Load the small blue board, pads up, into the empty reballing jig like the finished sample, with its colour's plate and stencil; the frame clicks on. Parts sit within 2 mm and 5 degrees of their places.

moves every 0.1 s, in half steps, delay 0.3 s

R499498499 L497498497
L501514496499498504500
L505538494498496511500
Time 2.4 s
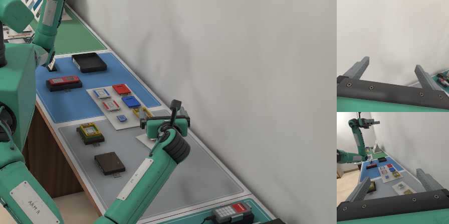C530 R511693591486507599599495514110e465734475 L466642723600507494494500400110e387724752

L512566492495494523500
L517592491493492534481
L519606488490490540500
L519610488490488543500
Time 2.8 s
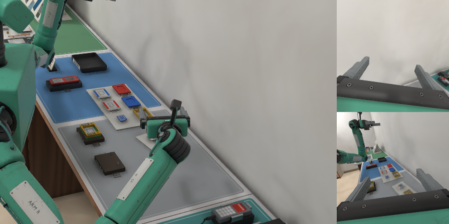C530 R511693591486508599599495514110e465734475 L467648722599512496496498400110e387725752

L521610489492486541500
L521610489492484541500e478480507
L519612488492484541500e478472509
L519612488493484543500
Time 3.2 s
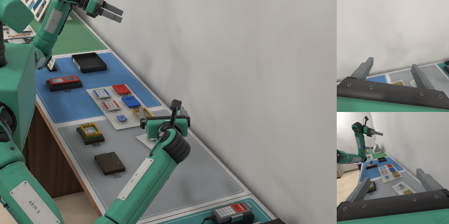C530 R511693591486508599599495514110e466734475 L472670721592539502505492400091e384727751

L519610488494484541500
L521608489494482538500
L519608491494482538500
L519608491496482540500
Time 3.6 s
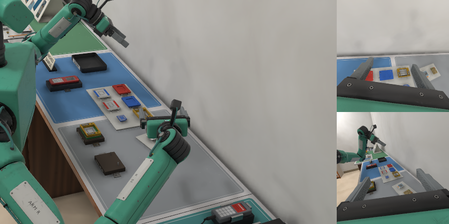C530 R511693591486508599599495514110e466734475 L477694719575565509520490403091e380722753

L518608489496482540500
L515608490497480538500
L510608493498484528500
L508606494499492516500e537416499
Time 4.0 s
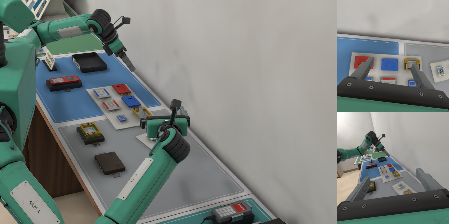C530 R511693591486508599599495514110e466734475 L482718717552584515535494407091e380708756

L504592496497498506500e527462498
L500570497e523480496
L499540499
L499514499
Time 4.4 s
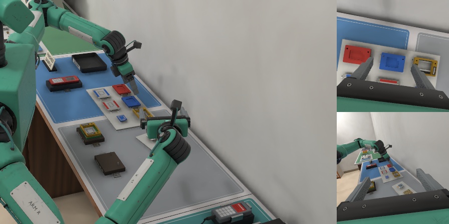C530 R511693591486507599599495514110e466734475 L485741715535592518544501410091e388683758

hold
hold
hold
hold
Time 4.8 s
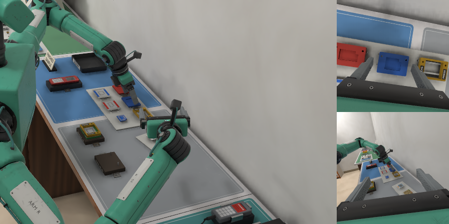C530 R511693591486508599599495514110e465733475 L485749715535592517544500410091e390681758

L497496497
L497494497
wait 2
L497498500500502500500
L499494499500518503500
L499490499499538507500
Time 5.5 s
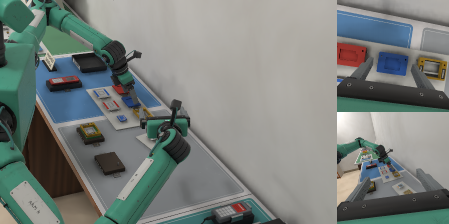C530 R511693591486508599599495514110e465733475 L485748715535592517544500410091e390681758

L499488499498560511500
L497488500498578511500
L499488499496588507500
L497488497496590504476
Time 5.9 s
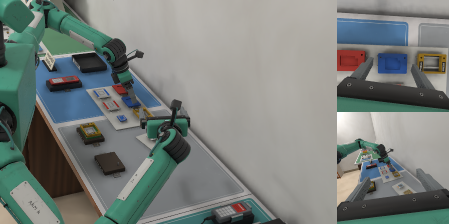C530 R511693591486508599599495514110e465733475 L485747715534593510527501404091e388684758

L497490497494590500500
L497492497493588493500
L497500497491586489500
L496504499491582486500
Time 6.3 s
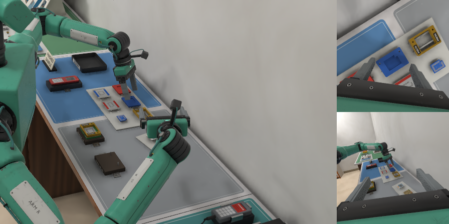C530 R511693591486508599599495514110e465733475 L485745715528595488466499406072e384693758

L499508499492566488500
L499510499494546489500
L496504499497524494500
L496500499
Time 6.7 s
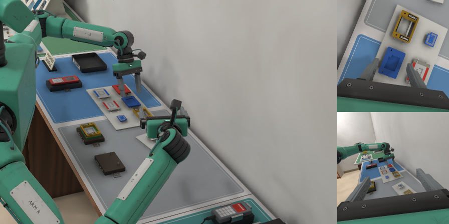C530 R511693591486508599599495514110e465733475 L485746715521592467418498442067e383696758

hold
hold
hold
hold
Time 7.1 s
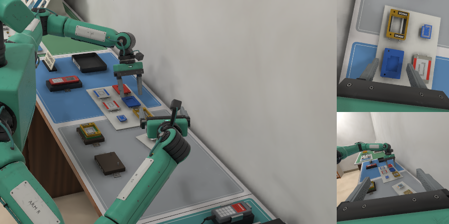C530 R511693591486508599599495514110e465733475 L485747715519591462411500455067e384693758

L496498499
L494498497
hold
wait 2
L497512500508500500500
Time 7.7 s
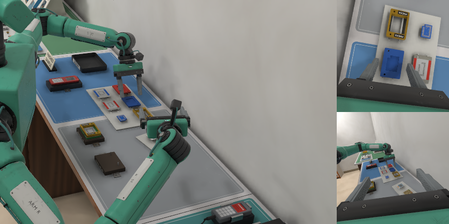C530 R511693591486508599599495514110e465733475 L485747715519591462411500455067e384694758

L496524502517500499500
L496524499516500501500
L496518499e511476502
hold
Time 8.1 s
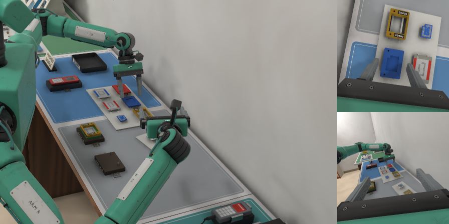C530 R511693591486508599599495514110e465733475 L485748715519591464411501455067e384693758

L497502500
hold
L496498499500500500479
hold
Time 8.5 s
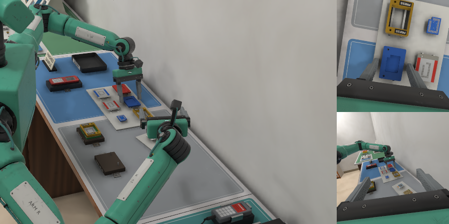C530 R511693591486508599599495514110e466734475 L484753715518594470411503455067e386689758

hold
hold
L499496499
L499490499
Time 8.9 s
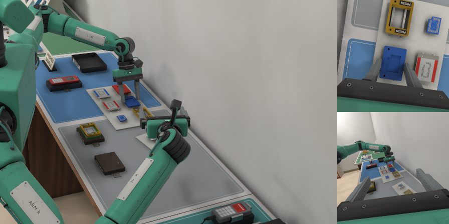C530 R511693591486508599599495514110e466734475 L484753715518594470411503455053e385690758

L499482499500500500504
L497470497
R497498497 L497464497
L497472497
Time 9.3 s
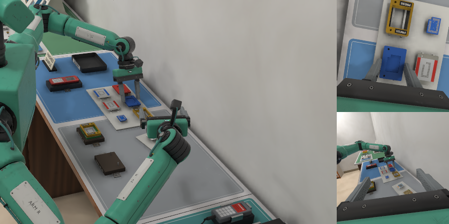C530 R511693591486508599599495514110e466734475 L485752715518594470411503455053e386689758

hold
hold
hold
L495478482
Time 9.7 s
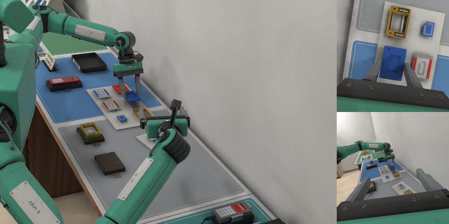C530 R511693591486508599599495514110e465734475 L484746715518594470411503455053e385690758

L493460461
L490462431
L487476406e537422493
L485490393e545416490
L486494392e557412482
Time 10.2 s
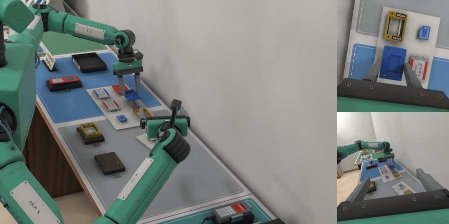C530 R511693591486508599599495514110e465734475 L484743712518594470411503455053e386688758

L486498392e566410476
L486498392497500500500e577416467
L486498392e582420462
L487496393499500501500e587424453
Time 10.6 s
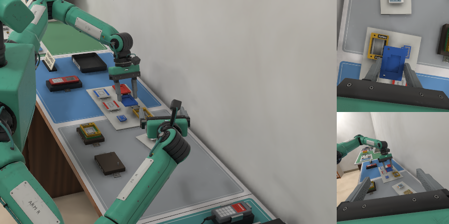C530 R511693591486508599599495514110e465734475 L482740691518594471411504455053e394671756

L486496392
L487498390
L489498391
L487498390e597448421
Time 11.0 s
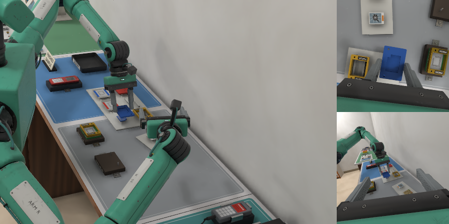C530 R511693591486508599599495514110e465733475 L480740669518594470411503455053e411654748

L487498393e594476429
L487498393e592500436
L487498393497500500500e592514433
L489500394e592526436
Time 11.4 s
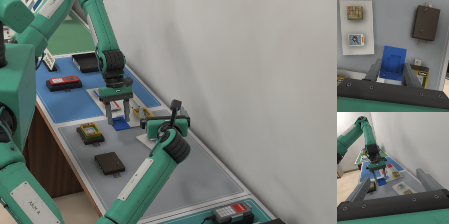C530 R511693590486507599599495514110e465734475 L477740646517594470410502455053e430640732

L489506403e590554447
L491512415e588604475
L494512442e568616495
L498504476e531570504
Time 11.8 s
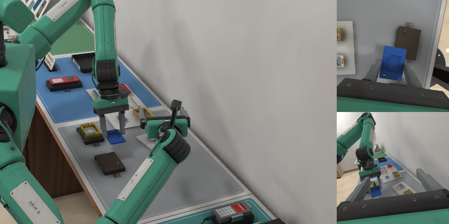C530 R511693590486507599599495514110e465733475 L475740624517594470410502456053e449640718

hold
hold
L497500500
hold
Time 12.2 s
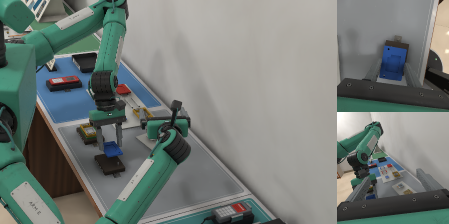C530 R511693590486507599599495514110e465733475 L474742611517594469411501455053e463658715

R499500504 L500500503 B500499500
R499498507 L500498506 B499498500
R500498508 L500498508 B499496500
R499498510 L499498510 B498495500
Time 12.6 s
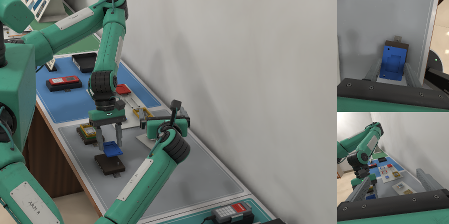C530 R511693590486507599599495514110e465733475 L474742611517593469411502455053e463658715

R500498511 L502498513 B498494500
R502498515 L502498515 B497493500
R502498518 L502498518 B497491500
R504498520 L504498520 B497490500
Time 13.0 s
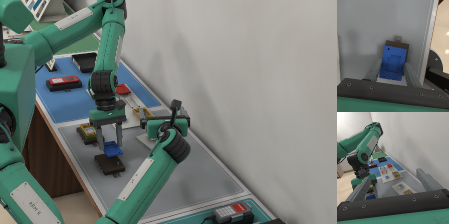C530 R511693591486508599599495514110e466734474 L474742611517593469411502455053e461658715

R505498521 L504498523 B497489500
R505498524 L505498524 B496489500
R502498527 L504498525 B495488500
R501498528 L504498528 B495487500
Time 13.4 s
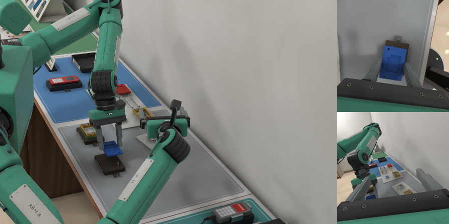C530 R511693591486507599599495514110e467734473 L474742611517593469411502455053e457659715

R504498528 L504498528e478516529 B495486500
R508498529 L507500531 B495485500
R508498532 L507500531 B495484500
R505498532 L505498532 B495484500
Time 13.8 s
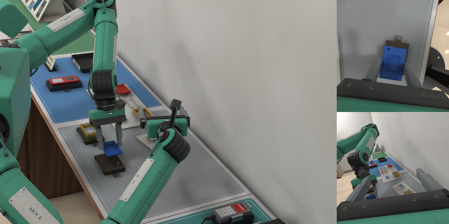C530 R511693591486507599599495514110e469733472 L474742612517593469411502455053e451659715

R505498532 L505498532 B495484500
R505498532 L507498534 B494484500
R506498535 L507498534 B494483500
R505498532 L507498534 B494483500
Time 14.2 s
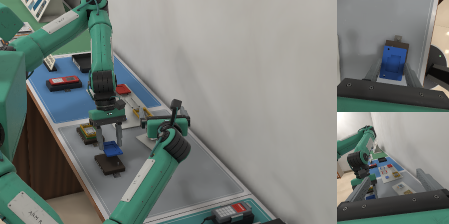C530 R511693591486507599599495514110e471733471 L474742612517593469411502455053e444662715

R507498534 L507498534 B495483500
R508498532 L508498532e473518524 B495484500
R505498532 L507498531 B494484500
R505498532 L505500532 B494484500
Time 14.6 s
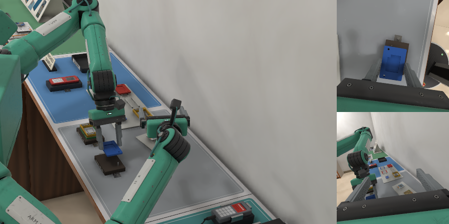C530 R511693591486508599599495514110e472732469 L473742612517593469411502455053e436663713

R504498531 L504498531 B495485501
R507498528 L507498528 B495485500
R507500528 L508500529 B495486500
R505498524 L505498527 B495486500
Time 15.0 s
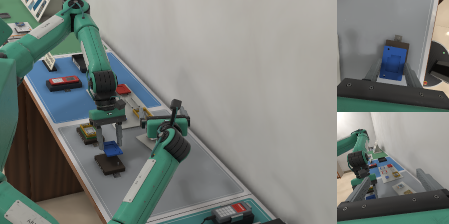C530 R511693591486508599599495515110e473732468 L473742612517593469410502455053e428666711

R502496524 L504496523 B496488500
R502496524 L504498523 B496488500
R505498521 L505498521 B496489500
R504500520 L504500520 B497490500
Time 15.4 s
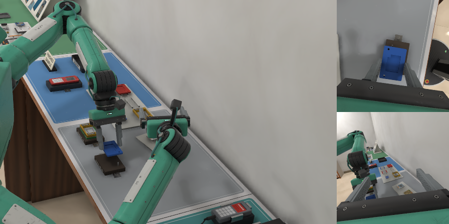C530 R511694591486507599599495514110e474731468 L474742612517594469411502455053e421668708

R501498514 L502498515 B497492500
R502498513 L502498513 B498493500
R500498511 L500498511 B498494500
R500498508 L500498508 B498495500
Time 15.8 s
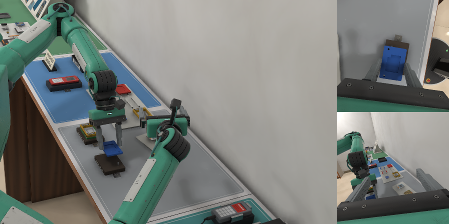C530 R511693592486508599599495514110e474730467 L473742612517594469411502455053e416669706

R500498506 L500498506 B498496500
L500498503
R499498499
hold
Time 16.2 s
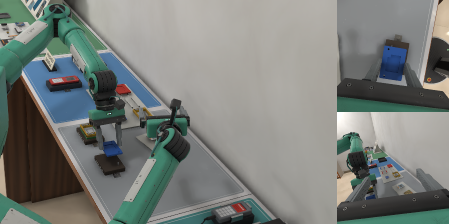C530 R511694592486508599599495514110e474730467 L473742612517594469411502455053e413670704

hold
hold
L499506486499500501500e518486489
L503516476e532476480
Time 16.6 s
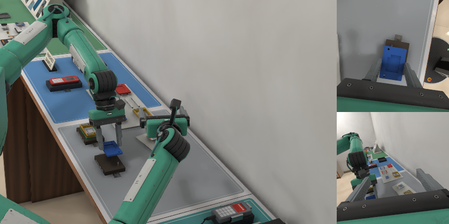C530 R511694592486508599599495514110e474730467 L474742612517594469411502455053e412670704

L503520476499500501500e533476479
L501518484e524488486
L498510493e512492492
hold
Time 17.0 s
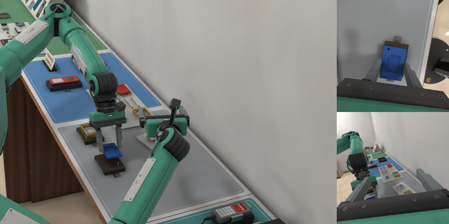C530 R511693592486508599599495514110e474730467 L474744610516593468411501455053e415668702

hold
hold
L499498499
hold
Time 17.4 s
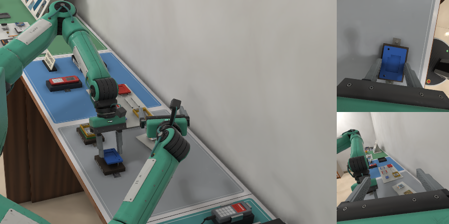C530 R511694592486508599599495514110e474730467 L474747608516593468411500455053e418666700

L500498500
hold
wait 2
L494502497501500499500
L491504497503502497500e507486493
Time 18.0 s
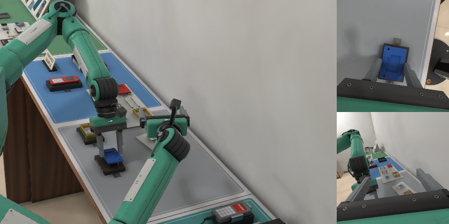C530 R511693592486508599599495514110e474730467 L475747608516593468411500455053e418666700

L493504499e507480490
L497504497501500499500e510480490
L497508497e510486490
L499510499e512486487
L499516499e512490490
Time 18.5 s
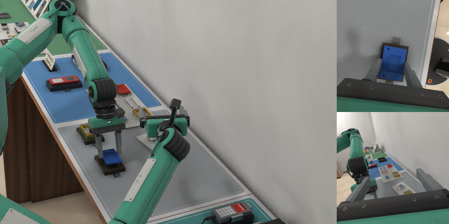C530 R511693592486508599599495514110e474730467 L474748608517594469410502456053e418663699

L499514499e514488488
L499508499
hold
hold
